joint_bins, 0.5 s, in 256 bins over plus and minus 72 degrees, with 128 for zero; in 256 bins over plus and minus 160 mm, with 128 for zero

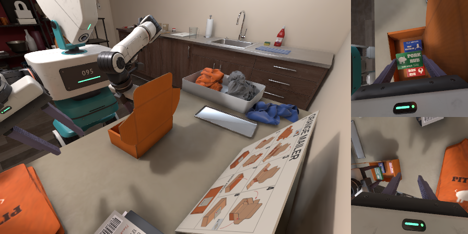R joints 118 51 -95 83 -53 95 -134, 476 -218 197, -2 42 -91, -13 -90 -42, 60. L joints 127 3 -115 83 -54 96 -15, 418 60 109, -5 34 -94, 99 13 0, 89. Torso joints 206. Base. Camera 891 -269 495, -53 63 -57, 75 66 2

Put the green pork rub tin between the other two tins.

128 128 128 128 128 128 128 120 122 129 124 134 123 120 133 161 128 128 128 128
